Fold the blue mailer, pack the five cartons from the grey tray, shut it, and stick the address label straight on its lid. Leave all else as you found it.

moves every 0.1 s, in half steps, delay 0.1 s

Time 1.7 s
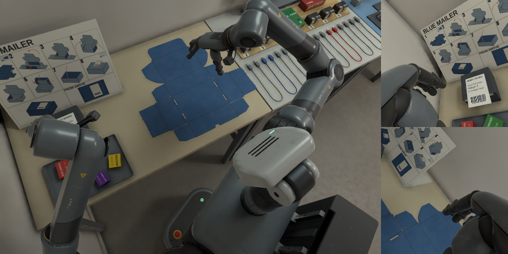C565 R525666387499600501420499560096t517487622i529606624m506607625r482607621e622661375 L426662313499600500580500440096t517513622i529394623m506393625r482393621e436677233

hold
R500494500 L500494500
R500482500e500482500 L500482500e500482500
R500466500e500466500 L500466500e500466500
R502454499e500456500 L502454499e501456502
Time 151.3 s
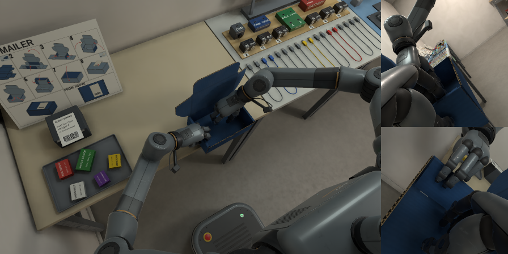C565 R549722365495599509408499460031t547540621i528591625m506583629r487539579e653647357 L525721340535591523423542452012t516463622i525435624m506435624r486457556e471664240

Rt500555459i504536477m500552479r492596513
Rt487536473i502518485m500526484r493570485
Rt491513491i501505496m500510491r497528484
Rt496501501i500496504m500498501r499509492 Lt506472487
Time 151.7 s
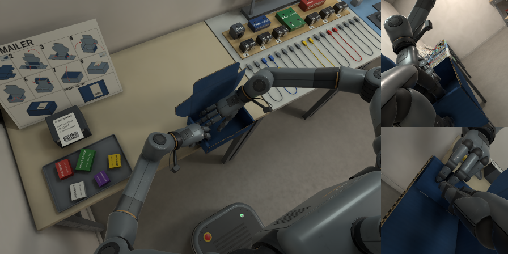C565 R549722365495599509408499460027t562600576i533641599m506646609r479636605e653647357 L525721340535591523423542452012t516463622i525435624m506435624r486457556e471664240

Rt496492510i498487512m500451519r502480512
Rt489486515i498483514m500404498r507425512
Rt480481514i498480514m500408457r508402474
Rt480485509i498486508m500449443r505431442
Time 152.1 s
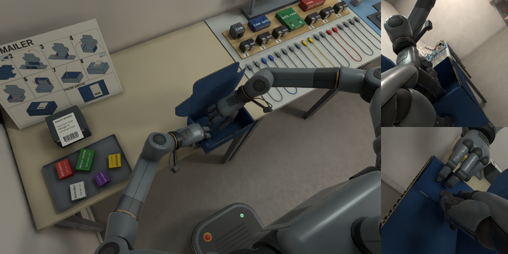C565 R549722365495599509408499460000t554590589i531625613m506568618r484583619e653647357 L525721340535591523423542452012t516463622i525435624m506435624r486457556e471664240

Rt487493503i499488505m500488465
Rt495495502
Rt497497501m500500494r500500494
R500500500498502501500t498498500m500501495
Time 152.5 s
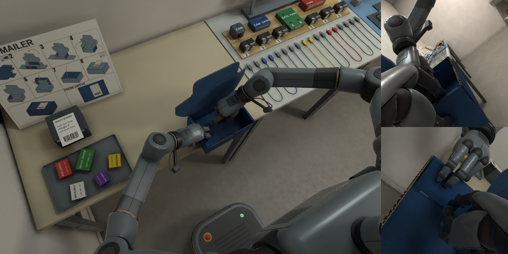C565 R549722365495599509408499460000t537579594i530610620m506540569r487538561e653647357 L525721340535591523423542453012t516463622i525435624m506435624r486457556e471664240

R499502496489510499500t499499501
R499504490479520497500t500499500m500500499 Lt506473488i499518493
R500504485474526495500t500500499
R502506485472526495500t500500499
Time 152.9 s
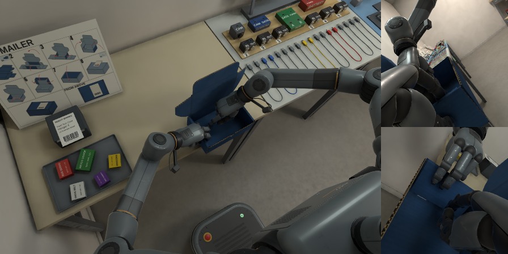C565 R549723363497600499405497469000t535577595i530610620m506540565r487537559e653648357 L525721340535591523423542453012t517463622i525435624m506435624r486457556e471664240

R502506483472526495500
R503508481472526495500
R503506481472524495500
R504506482471524493500
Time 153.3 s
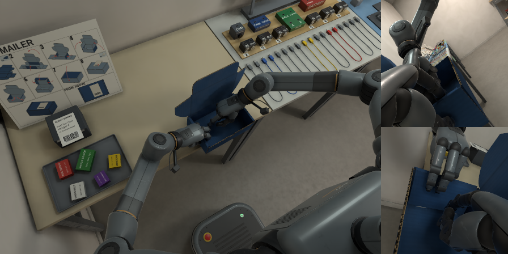C565 R549724359499597478401496489000t535577594i530610620m506540565r487537559e653649356 L525721340535591523423542453012t517464622i525436624m506435624r486457556e471664240

R503506481471524493500
R503508481473522493500
R505508480473522491500
R505508480472524489500
